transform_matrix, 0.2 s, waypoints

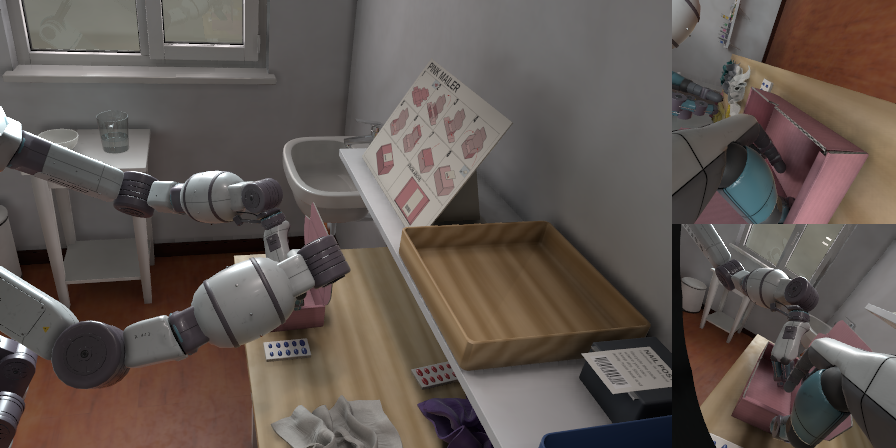R 860 -239 908, -2 16 -99, 6 98 16, 20, tips 22 35 153, 21 97 154, 9 53 88. L 899 -60 807, 55 4 -83, 15 98 15, 22, tips 21 -28 153, 22 -88 154, 9 -54 93. Base. Camera 651 -1282 1746, 23 83 -51, 97 -22 8
right matrix: -0.998 0.059 -0.021 0.860 0.054 0.985 0.164 -0.239 0.030 0.163 -0.986 0.908; gripper: 0.020; thumb: 0.022 0.035 0.153; index: 0.021 0.097 0.154; middle: 0.009 0.053 0.088
left matrix: -0.822 0.147 0.550 0.899 0.203 0.978 0.041 -0.060 -0.532 0.146 -0.834 0.807; gripper: 0.022; thumb: 0.021 -0.028 0.153; index: 0.022 -0.088 0.154; middle: 0.009 -0.054 0.093
base: 0.000 0.000 0.000

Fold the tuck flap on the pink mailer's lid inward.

right matrix: -0.972 0.232 -0.044 0.874 0.191 0.882 0.430 -0.252 0.138 0.410 -0.902 0.943; gripper: 0.027; thumb: 0.021 0.029 0.153; index: 0.021 0.097 0.155; middle: 0.009 0.054 0.091
left matrix: -0.834 0.156 0.529 0.898 0.231 0.970 0.077 -0.056 -0.501 0.186 -0.845 0.784; gripper: 0.023; index: 0.022 -0.090 0.155; middle: 0.009 -0.054 0.094
